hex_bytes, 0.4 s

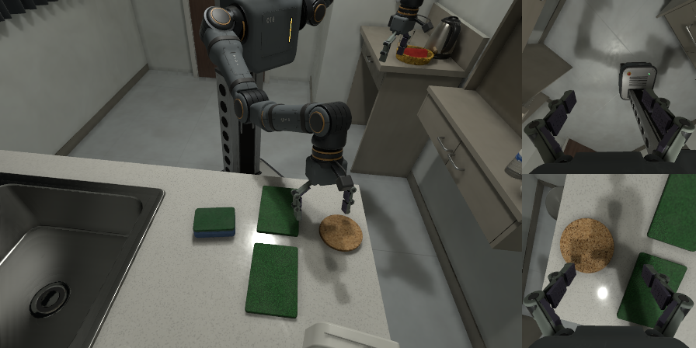R 160 515 395, 6 95 -32, -98 0 -18, 106. L 504 391 1046, 0 100 0, -78 0 -63, 106. Camera 553, 2 70 72, 100 -3 0

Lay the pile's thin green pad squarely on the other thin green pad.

622AC074B7298AFA2C0087F98017FD800800800000
